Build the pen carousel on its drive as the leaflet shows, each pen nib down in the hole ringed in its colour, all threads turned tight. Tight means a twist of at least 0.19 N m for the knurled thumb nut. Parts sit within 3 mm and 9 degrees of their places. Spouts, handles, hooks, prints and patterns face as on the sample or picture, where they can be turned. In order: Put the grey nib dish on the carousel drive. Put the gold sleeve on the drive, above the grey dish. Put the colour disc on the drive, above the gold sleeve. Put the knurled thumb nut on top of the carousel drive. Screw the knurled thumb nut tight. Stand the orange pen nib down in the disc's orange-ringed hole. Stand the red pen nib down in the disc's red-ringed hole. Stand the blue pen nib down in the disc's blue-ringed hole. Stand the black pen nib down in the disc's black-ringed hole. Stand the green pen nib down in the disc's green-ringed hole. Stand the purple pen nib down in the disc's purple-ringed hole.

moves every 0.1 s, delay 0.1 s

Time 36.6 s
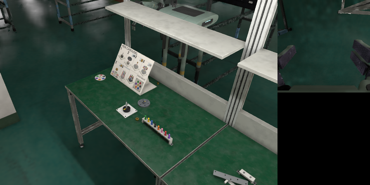C537 R496745855500600500426500432120e557713915

B566500498
B563500499
B559501499
B552501498
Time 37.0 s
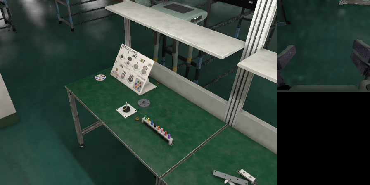C537 R477745877500600500426500433120e538713937

B546500498
B536500499
B527500499
B517500500
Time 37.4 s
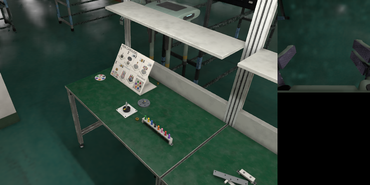C537 R464745891500600500426500433120e525713952

B507500500
B503500503
B506498508
B513497515
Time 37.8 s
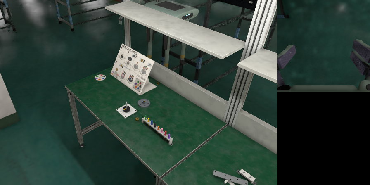C537 R462745893500600500426500433120e521713955

B520495521
B525494527
B530493533
B535492539
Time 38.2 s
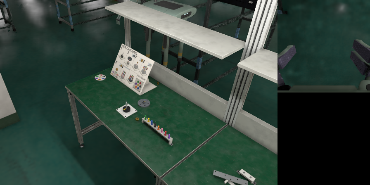C537 R454745893500600500431500428120e510713959

B539491543
B544490549
B547490553
B551490557
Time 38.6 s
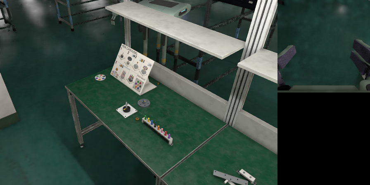C537 R435745891500600500443500418120e478713965

B556489563
B560488567
B561487568
B564487571
